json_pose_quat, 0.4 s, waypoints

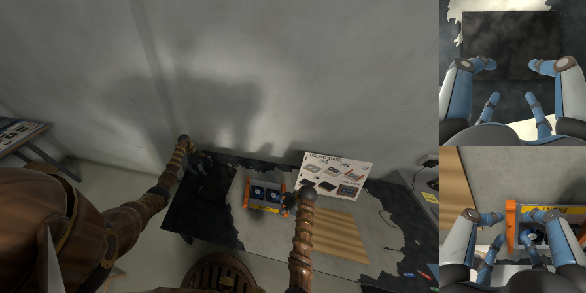R 560 -321 94, 16 0 -99, 68 73 11, 61, tips 0 -40 179, 41 0 179, 0 40 179, -40 0 179. L 703 286 113, -9 -41 -91, -82 -48 30, 100, tips 0 60 179, 59 0 179, 0 -59 179, -59 0 179. Base. Camera 114 18 1051, 66 16 -73, 23 -97 0
{"right": {"position": [0.560, -0.321, 0.094], "rotation": [0.073, 0.368, 0.926, 0.031], "gripper": 0.061, "thumb": [0.000, -0.040, 0.179], "index": [0.041, 0.000, 0.179], "middle": [0.000, 0.040, 0.179], "ring": [-0.040, 0.000, 0.179]}, "left": {"position": [0.703, 0.286, 0.113], "rotation": [0.207, 0.859, -0.464, 0.061], "gripper": 0.100, "thumb": [0.000, 0.060, 0.179], "index": [0.059, 0.000, 0.179], "middle": [0.000, -0.059, 0.179], "ring": [-0.059, 0.000, 0.179]}, "base": [0.000, 0.000, 0.000]}

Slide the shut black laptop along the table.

{"right": {"position": [0.585, -0.227, 0.108], "rotation": [0.099, 0.521, 0.843, 0.084], "gripper": 0.099, "thumb": [0.000, -0.059, 0.179], "index": [0.060, 0.000, 0.179], "middle": [0.000, 0.060, 0.179], "ring": [-0.059, 0.000, 0.179]}, "left": {"position": [0.703, 0.285, 0.105], "index": [0.060, 0.000, 0.179], "middle": [0.000, -0.060, 0.179], "ring": [-0.060, 0.000, 0.179]}}
